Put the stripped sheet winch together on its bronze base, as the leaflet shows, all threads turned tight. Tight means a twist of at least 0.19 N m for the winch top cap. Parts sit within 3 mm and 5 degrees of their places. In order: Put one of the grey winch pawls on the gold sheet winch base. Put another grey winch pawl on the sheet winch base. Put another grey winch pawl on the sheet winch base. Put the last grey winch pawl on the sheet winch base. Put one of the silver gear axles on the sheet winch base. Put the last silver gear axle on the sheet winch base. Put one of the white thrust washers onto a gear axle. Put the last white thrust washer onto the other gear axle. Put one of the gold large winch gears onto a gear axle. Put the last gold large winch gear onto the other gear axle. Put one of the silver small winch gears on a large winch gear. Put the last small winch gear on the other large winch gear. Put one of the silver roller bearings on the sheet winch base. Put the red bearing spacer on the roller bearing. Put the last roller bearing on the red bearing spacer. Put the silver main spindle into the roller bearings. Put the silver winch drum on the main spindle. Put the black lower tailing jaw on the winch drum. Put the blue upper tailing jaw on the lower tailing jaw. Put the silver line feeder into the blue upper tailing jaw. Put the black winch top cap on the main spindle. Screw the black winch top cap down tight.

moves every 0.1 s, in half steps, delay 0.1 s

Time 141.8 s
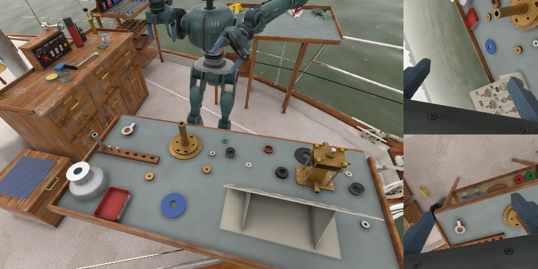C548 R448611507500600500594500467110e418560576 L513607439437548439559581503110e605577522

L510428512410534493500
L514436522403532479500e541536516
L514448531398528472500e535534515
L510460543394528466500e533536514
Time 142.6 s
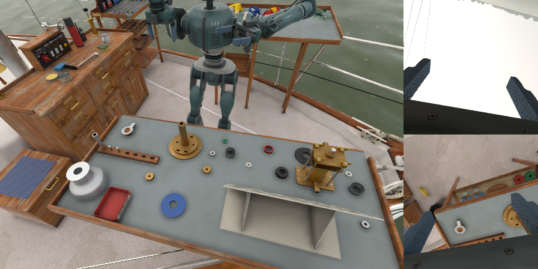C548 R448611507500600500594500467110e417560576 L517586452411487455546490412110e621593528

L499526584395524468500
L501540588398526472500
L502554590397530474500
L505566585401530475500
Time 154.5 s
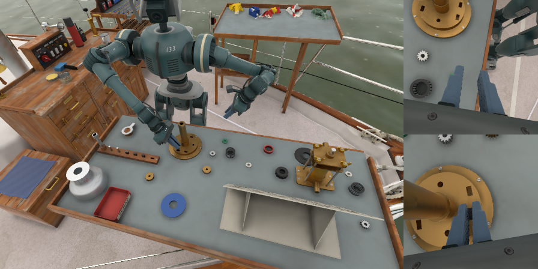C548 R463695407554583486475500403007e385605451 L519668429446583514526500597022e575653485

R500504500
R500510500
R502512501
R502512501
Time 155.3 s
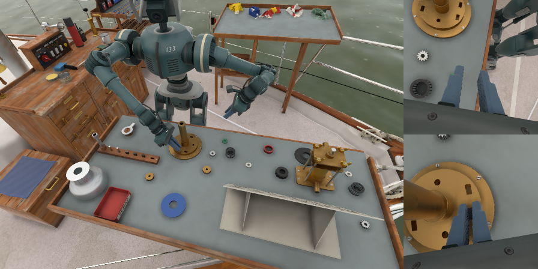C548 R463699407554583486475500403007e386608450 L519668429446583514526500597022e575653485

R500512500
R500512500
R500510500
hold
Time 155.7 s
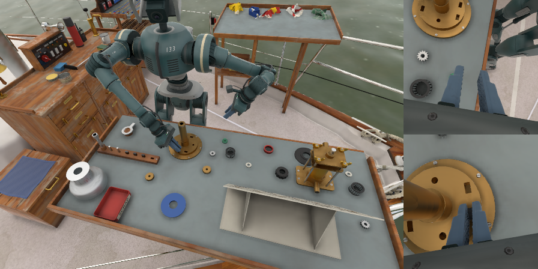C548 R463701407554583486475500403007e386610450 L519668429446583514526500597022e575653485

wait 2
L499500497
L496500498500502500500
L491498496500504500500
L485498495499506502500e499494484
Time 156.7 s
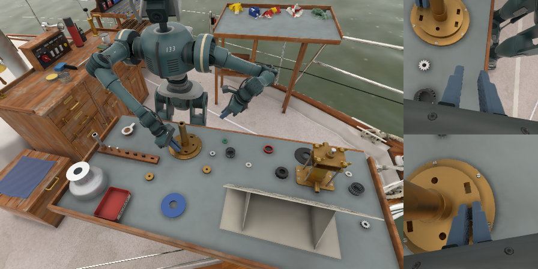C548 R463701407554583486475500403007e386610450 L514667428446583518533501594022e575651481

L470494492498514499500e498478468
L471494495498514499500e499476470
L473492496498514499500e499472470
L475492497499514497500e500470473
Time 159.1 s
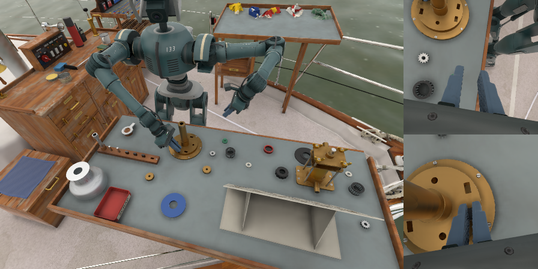C548 R463701407554583486475500403007e386610450 L518665429448584516529500596022e579619487

hold
hold
hold
R500500500
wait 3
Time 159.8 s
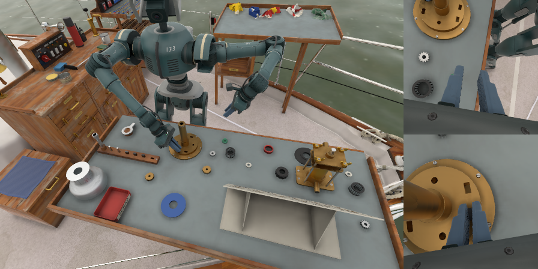C548 R463701407554583486475500403007e386610450 L519665429446583515527500596022e579619489

R500500500500500500510
hold
hold
hold
R498494499
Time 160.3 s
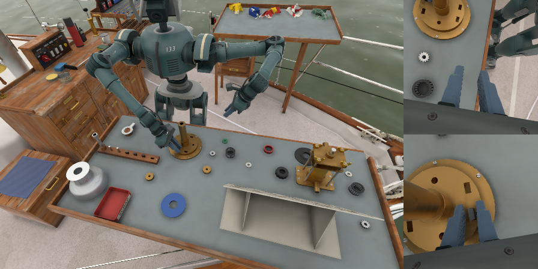C548 R463701407554583486475500403017e386610450 L519665429446583515527500596022e579619489

R494480499
R483468498
R460468496
R437472491500502500503
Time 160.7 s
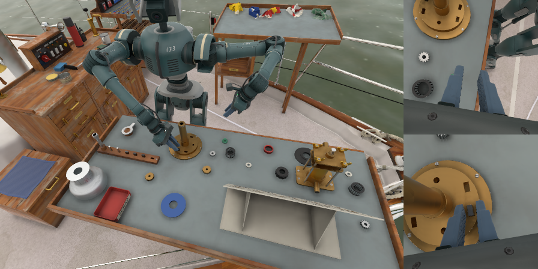C548 R461697406554583486475500403017e384607451 L519665429446583515527500596022e579619489

R419480487 L500500500
R413488486500500500504
R409492486
R406494487
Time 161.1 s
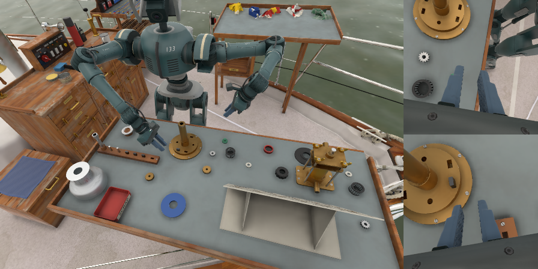C548 R444693404554583485474500403022e371605454 L519665429446583515527500596022e579619489

R408496488
R413496486
R422498486e456508521
R440500490e470504516
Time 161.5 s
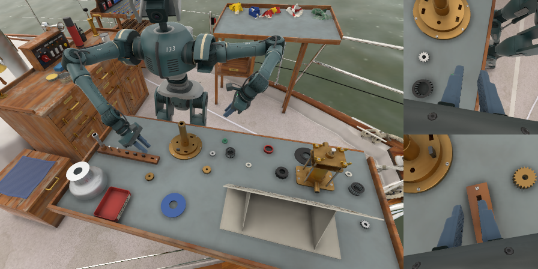C548 R425692401554583485474500403022e356608459 L519665429446583515527500596022e579619489

R469500496e485502508
Re495504502
hold
hold
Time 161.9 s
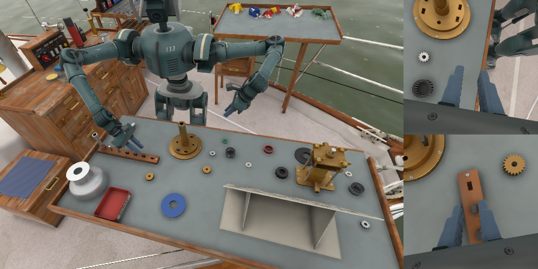C548 R419692400554583485474500403022e352609461 L519665429446583515527500596022e579619489

hold
Re515482496
Re525470495
R501498498e527468495
Re527472495
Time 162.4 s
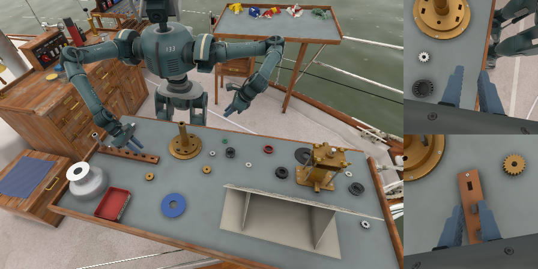C548 R419692400554583485474500403022e354606461 L519665429446583515527500596022e579619489

R498500499e529472495
R498500499e527476495
Re517486497
hold
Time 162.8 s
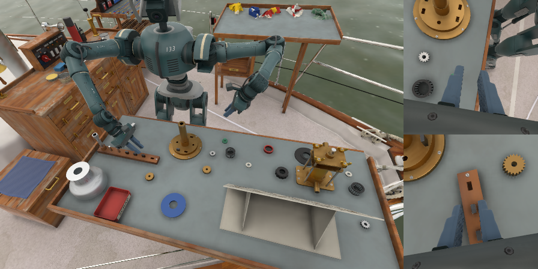C548 R419692400554583486474500403022e360600460 L519665429446583515527500596022e579619489

hold
R508520497
R516538495e501540485
R514544498e495544487
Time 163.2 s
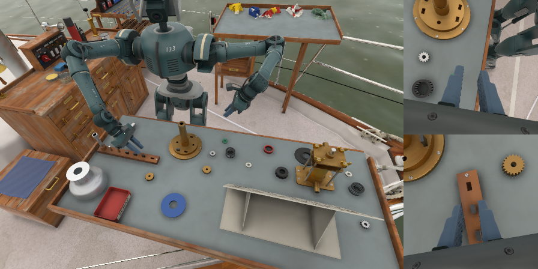C548 R419693400554583485474500403022e361601459 L519665429446583515527500596022e579619489

R504534500e493534492
R500524500500500500500e496524496
R498518499e495520497
hold
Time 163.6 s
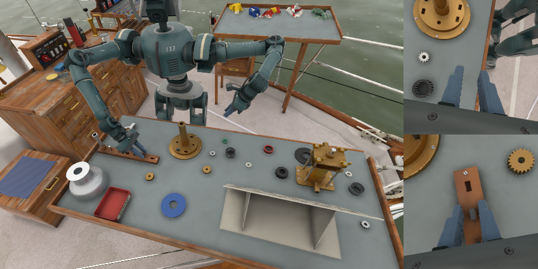C548 R421701399554583486474500403022e360608457 L519665429446583515527500596022e579619489

R500502500 L500500500
hold
R502500501500500500478
hold
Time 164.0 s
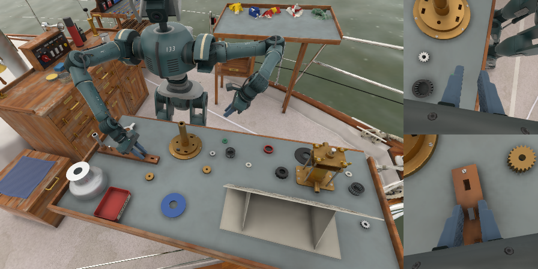C548 R421702399554583486474500403022e360610457 L519665429446583515527500596022e579619489

R500500500
hold
hold
hold
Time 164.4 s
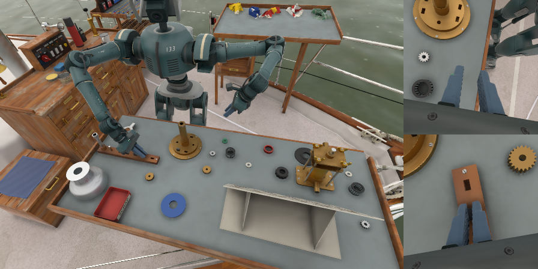C548 R421702399554583486474500403007e360610457 L519666429446583515527500596022e579619489

R500490500
R500470500e489488508
R508456506e485480513
R522454520e489474513
R541462534e497472510
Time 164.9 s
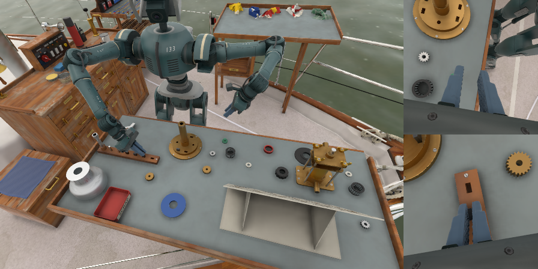C548 R422697400554583486474500403007e358607458 L519666429446583515527500596022e579619489

R561472548
R574482559
R577488565
R577494565
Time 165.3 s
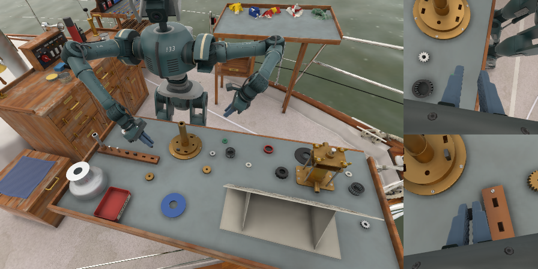C548 R433690409554583486474500403007e361599459 L519666429446583515527500596022e579619489

R581496562
R582498561
R581500558
R581506549
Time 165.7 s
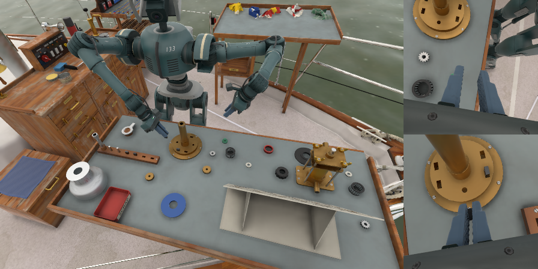C548 R450689422554583486475500403007e375591459 L519666429446583515527500596022e579619489

R579514535
R565522521
R545528509
R524524501
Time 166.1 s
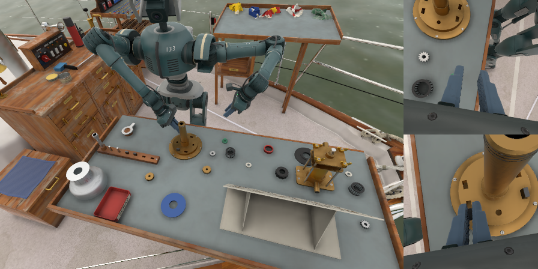C548 R466692430554583486475500403007e393589458 L519666429446583515527500596022e579619489

R510514498
R501502498498500499500
hold
hold
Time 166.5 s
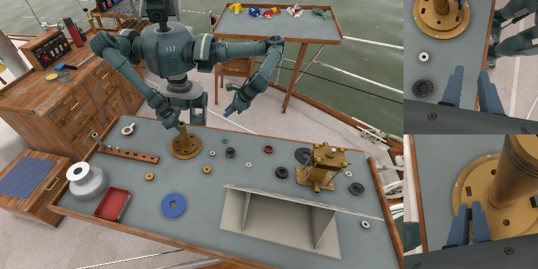C548 R469696430554583486475500403007e396591457 L519666429446583515527500596022e579619489

R500502500
R502508501
R502512501
R502512501
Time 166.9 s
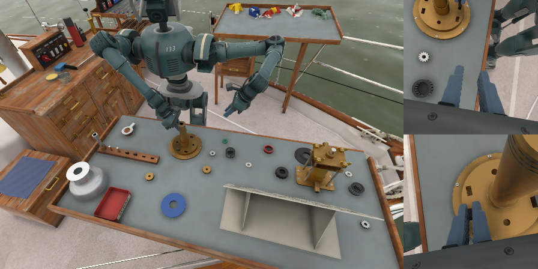C548 R469696431554583486475500403007e397591456 L519666429446583515527500596022e579619489

R500510500
R500512500
R500512500
R500512500
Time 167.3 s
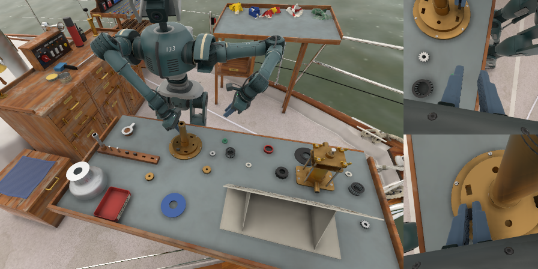C548 R470699431554583486475500403007e398593456 L519666429446583515527500596022e579619489

R500510500
R500512500
R500510500
hold
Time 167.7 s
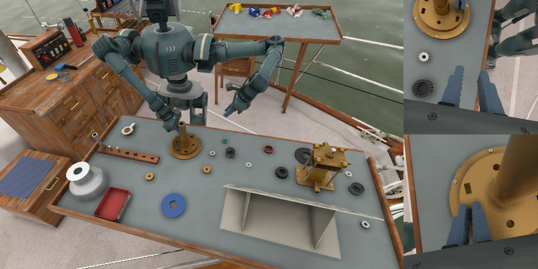C548 R470701431554583486475500403007e398595455 L519666429446583515527500596022e579619489

hold
R500502500500500500510
R497498501
R493478501
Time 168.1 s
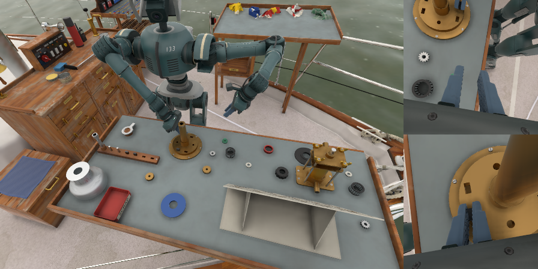C548 R470702431554583486475500403011e398595455 L519666429446583515527500596022e579619489

R484454501500504500500 L496500500
R458448504500514500500 L472496497
R428456505500522500500 L444492492
R406468500500526500500 L416488485
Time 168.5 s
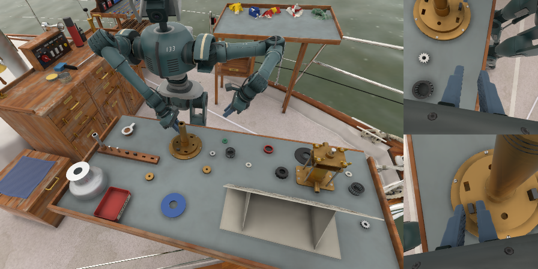C548 R465694431553583483471500404017e395588458 L517665429446583515527500596022e579619488

R397478496500530500504 L400484482
R394486497500530500500 L392484480500498500500
R397490496500530500503e436478526 L395484482
R413492495500526500500e428494520 L414488484
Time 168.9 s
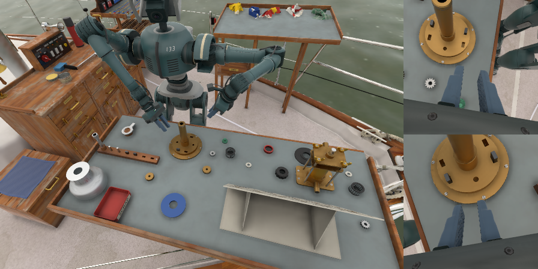C548 R445689431549583473452499412021e384579465 L498662425447583515526500596022e577625473

R433496496502520501500e428506515 L435492488
R445496499502516501500e428512515 L445492490
R445496499500516500500e426514519 L443492489
R423494498500522500500e405522533 L423494484
